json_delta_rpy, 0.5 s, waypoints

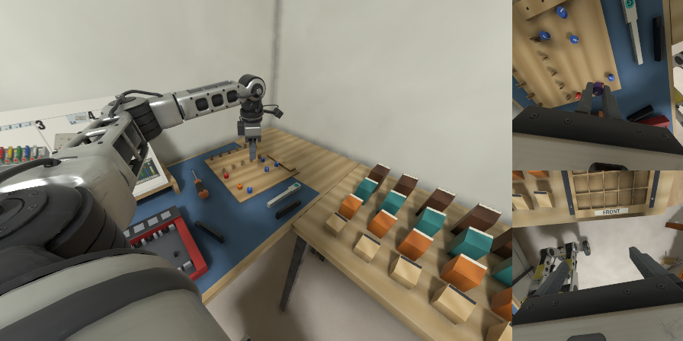R 293 -408 247, 0 0 -100, 0 -100 0, 110. L 484 389 146, 1 1 -100, -72 -70 -1, 18. Base. Head 40 37. Camera 107 55 456, 61 51 -61, 64 -77 0

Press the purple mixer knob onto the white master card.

{"right": {"position": {"x": -0.5, "y": 0.5, "z": 0.8}, "rotation": {"roll": -0.1, "pitch": -0.1, "yaw": 0.0}}, "left": {"position": {"x": -154.8, "y": 10.5, "z": 0.1}, "rotation": {"roll": -0.4, "pitch": 0.5, "yaw": -30.6}, "grip": 0.00}, "base": {"forward": -0.2, "left": 0.0, "turn_left": 0.0}}
